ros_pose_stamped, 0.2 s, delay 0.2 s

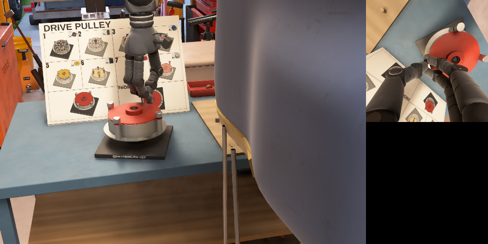R 654 181 119, -1 -1 -100, -61 79 0, 0, tips 0 -9 175, 15 10 178, -15 4 176. Camera -428 410 534, 87 -26 -42, -30 -95 -2
pose: {position: {x: 0.6538, y: 0.1814, z: 0.1187}, orientation: {x: 0.324, y: -0.946, z: 0.002, w: 0.004}}
gripper: {position: 0.0000}
thumb: {thumb_x: 0.0000, thumb_y: -0.0086, thumb_z: 0.1754}
index: {index_x: 0.0152, index_y: 0.0100, index_z: 0.1781}
middle: {middle_x: -0.0152, middle_y: 0.0037, middle_z: 0.1755}

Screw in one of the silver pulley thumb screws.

pose: {position: {x: 0.6548, y: 0.1746, z: 0.1157}, orientation: {x: -0.080, y: -0.997, z: 0.004, w: 0.003}}
gripper: {position: 0.0003}
thumb: {thumb_x: 0.0000, thumb_y: 0.0034, thumb_z: 0.1694}
index: {index_x: 0.0152, index_y: -0.0021, index_z: 0.1730}
middle: {middle_x: -0.0152, middle_y: -0.0003, middle_z: 0.1738}
